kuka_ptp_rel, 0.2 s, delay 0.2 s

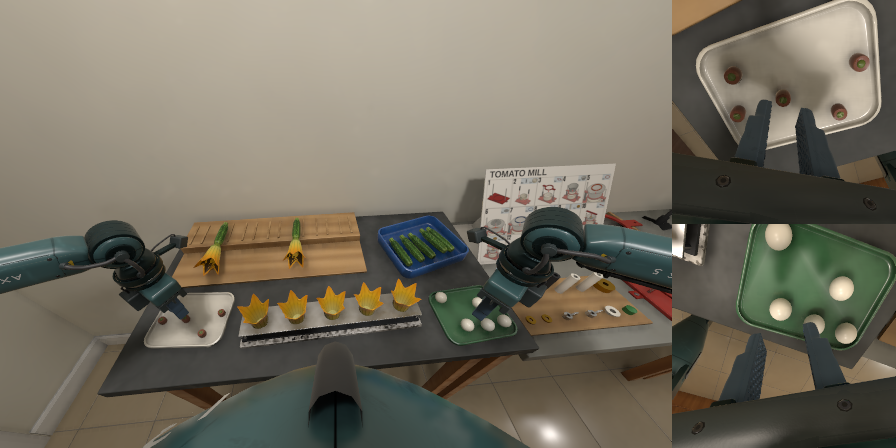R joints 82 76 -95 127 -99 81 12, 339 -304 97, 0 1 -100, 64 -77 -1, 34. L joints 87 78 -108 118 -100 73 12, 355 351 58, -1 0 -100, -50 -87 0, 23. Torso joints 454. Base. Head 0 42. Camera 113 0 529, 74 0 -67, 0 -100 0

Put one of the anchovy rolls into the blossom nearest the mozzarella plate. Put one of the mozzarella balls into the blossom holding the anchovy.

R: PTP_REL {A1 -2.65, A2 -1.25, A3 -1.17, A4 -2.07, A5 -2.11, A6 -3.08, A7 -0.04}
L: PTP_REL {A1 -1.50, A2 -0.86, A3 -0.57, A4 -1.09, A5 -1.04, A6 -1.77, A7 0.26}
